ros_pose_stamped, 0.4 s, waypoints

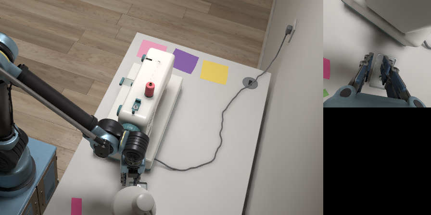R 732 54 796, -4 8 -100, 94 35 -1, 30. Camera 918 -823 2343, -9 63 -77, 95 29 13
pose: {position: {x: 0.7319, y: 0.0540, z: 0.7964}, orientation: {x: -0.570, y: -0.820, z: -0.021, w: 0.037}}
gripper: {position: 0.0300}

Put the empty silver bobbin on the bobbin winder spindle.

pose: {position: {x: 0.7699, y: 0.0530, z: 0.7844}, orientation: {x: -0.571, y: -0.820, z: -0.022, w: 0.034}}
